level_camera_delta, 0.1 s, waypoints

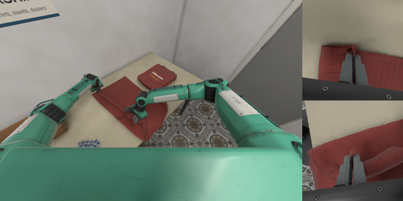R -108 668 289, -29 91 -28, -70 0 72, 5. L -497 724 618, -26 93 26, 72 0 70, 3. Base. Head 0 55. Camera 1560, 0 82 57, 100 0 0

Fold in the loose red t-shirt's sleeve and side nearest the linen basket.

R508510507500500500502 L500500500500500500497 B500500500
